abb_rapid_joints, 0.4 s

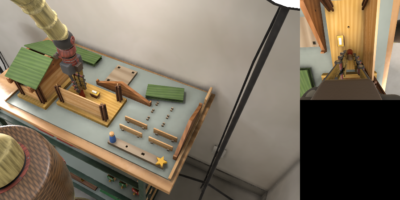R joints -29 21 42 92 -5 25 108, 480 244 101, 0 -4 -100, -96 -27 1, 19. Torso joints 378. Base. Camera 95 -572 1025, 47 43 -77, 68 -73 0
MoveAbsJ [-29.5,21.4,42.1,91.9,-4.9,25.3,107.9], vmax, fine, tool0;
g_MoveTo 18.5;
Set_torso [377.8];
Set_base [0.0,0.0,0.0];

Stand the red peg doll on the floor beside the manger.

MoveAbsJ [-29.4,21.4,42.0,91.9,-4.8,25.5,107.8], vmax, fine, tool0;
g_MoveTo 38.7;
